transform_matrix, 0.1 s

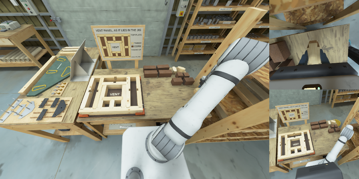R 444 -429 107, 0 0 -100, -100 10 0, 37. Base. Head -2 52. Camera -1 147 718, 62 -2 -79, -4 -100 0
matrix: -0.099 -0.995 0.001 0.444 -0.995 0.099 -0.003 -0.429 0.003 -0.001 -1.000 0.107; gripper: 0.037
base: 0.000 0.000 0.000
head: -0.037 0.907

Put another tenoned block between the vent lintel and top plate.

matrix: -0.038 -0.999 0.001 0.451 -0.999 0.038 -0.003 -0.402 0.003 -0.001 -1.000 0.151; gripper: 0.026
head: -0.036 0.905
